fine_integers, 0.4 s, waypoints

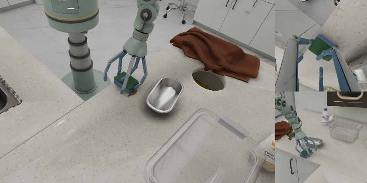R 513 289 847, 26 -25 -93, 88 46 11, 107, tips 0 -49 192, -18 6 170, 30 41 192, -47 64 192, -75 -24 192. Camera 1079 260 1429, -66 11 -75, 6 99 9
51338,28875,84700,14584,23666,-1188,10668,0,-4876,19201,-1814,589,17027,2975,4095,19188,-4658,6411,19168,-7528,-2446,19168

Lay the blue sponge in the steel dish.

49822,33141,84649,14603,23691,-1203,9156,0,-4594,19177,-1803,588,17025,2750,3711,19160,-4616,6404,19172,-7582,-2491,19168
